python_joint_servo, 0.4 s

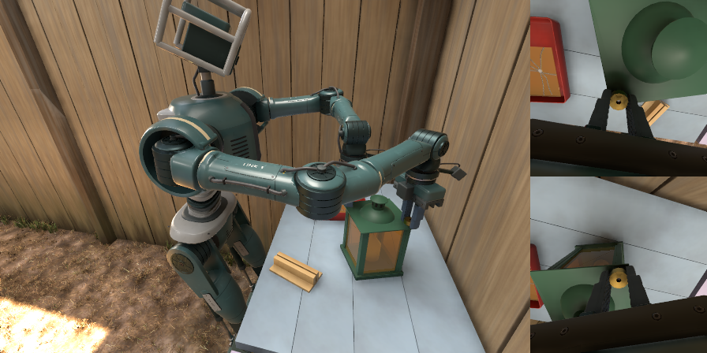R joints 84 10 -80 57 -100 94 20, 579 -55 193, 1 1 -100, 46 -89 -1, 23. L joints 94 18 -96 97 -87 85 77, 430 16 194, 1 0 -100, -4 -100 0, 23. Torso joints 432. Base. Camera 385 -665 614, -27 85 -45, 96 27 -6
right.servo_j([1.470, 0.169, -1.390, 1.001, -1.742, 1.643, 0.340])
right.gripper.move(0.023)
left.servo_j([1.645, 0.309, -1.673, 1.694, -1.522, 1.486, 1.336])
left.gripper.move(0.023)
torso.move(0.432)
base.move(0.000, 0.000, 0.000)

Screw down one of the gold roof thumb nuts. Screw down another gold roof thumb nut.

right.servo_j([1.447, 0.172, -1.340, 1.015, -1.780, 1.670, 1.246])
right.gripper.move(0.000)
left.servo_j([1.630, 0.306, -1.653, 1.695, -1.535, 1.506, 0.439])
left.gripper.move(0.000)
